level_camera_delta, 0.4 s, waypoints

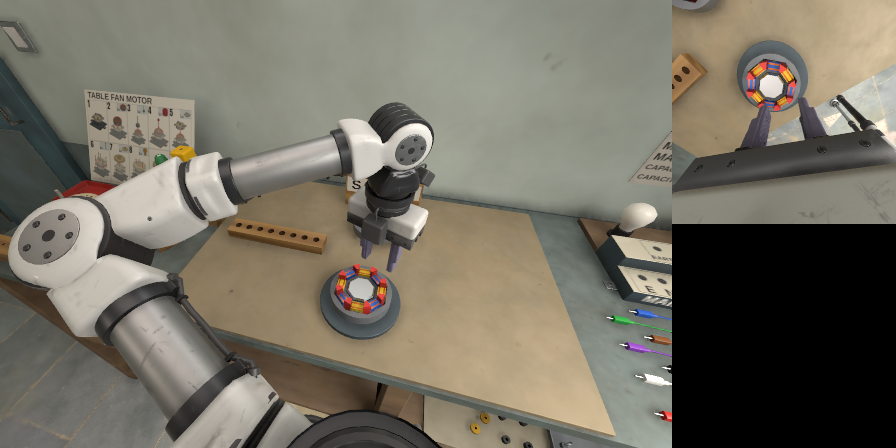R 76 371 318, 0 100 0, 81 0 -59, 40. Base. Head 14 43. Camera 553, 0 68 74, 100 0 0

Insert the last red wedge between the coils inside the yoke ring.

R496502503500500500499 B500500500 E500500
